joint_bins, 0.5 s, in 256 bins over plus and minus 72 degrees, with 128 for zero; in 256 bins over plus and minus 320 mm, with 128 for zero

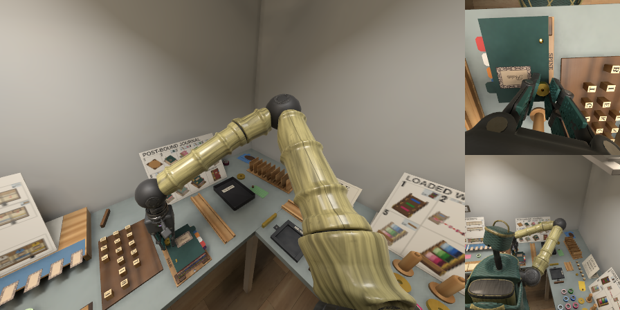R joints 116 28 62 126 -79 -65 99, 545 1 76, 1 1 -100, 16 99 1, 20. Torso joints 560. Base. Head -29 30. Camera 130 -45 633, 76 -42 -50, -49 -87 0

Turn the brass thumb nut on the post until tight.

134 125 122 128 132 134 225 37 128 128 128 128 128 128
